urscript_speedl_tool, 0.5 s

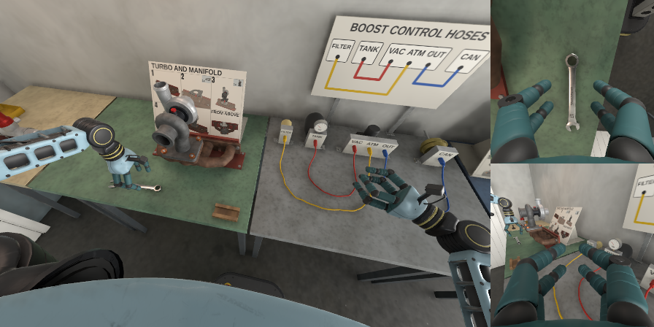R 329 431 260, -68 5 73, 73 0 69, 18, tips 19 -17 132, 19 17 131, -19 17 131, -19 -17 131. L -381 556 340, 4 100 -1, -14 0 -99, 59, tips 18 38 131, 19 -38 131, -19 -37 131, -19 38 131. Base. Head 11 54. Camera 633, 0 81 59, 100 0 0

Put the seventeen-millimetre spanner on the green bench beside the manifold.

speedl(in_tool([0.000, 0.000, 0.000, 0.00, 0.00, 0.00]), a=5) # right
rq_move(214) # right
set_thumb([0.000, 0.000, 0.000]) # right
set_index([0.000, 0.000, 0.000]) # right
set_middle([0.000, 0.000, 0.000]) # right
set_ring([0.000, 0.000, 0.000]) # right
speedl(in_tool([0.005, 0.000, -0.104, 0.00, 0.00, 0.00]), a=5) # left
rq_move(119) # left
set_thumb([0.000, 0.000, 0.000]) # left
set_index([0.000, 0.000, 0.000]) # left
set_middle([0.000, 0.000, 0.000]) # left
set_ring([0.000, 0.000, 0.000]) # left
set_base([0.000, 0.000, 0.000])
set_head([0.00, 0.00])
